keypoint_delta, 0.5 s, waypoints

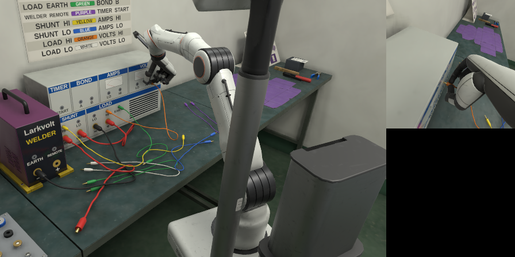R -160 541 1372, -39 92 9, 59 18 79, 0, tips 23 54 154, 27 79 157, 9 64 89, -15 61 80, -32 59 72. Base. Camera 717, 4 49 87, 100 -8 0

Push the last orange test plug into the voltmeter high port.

R488499504500501501508503507t506522487i504477485m500500500r500500500l501500500 B500499500
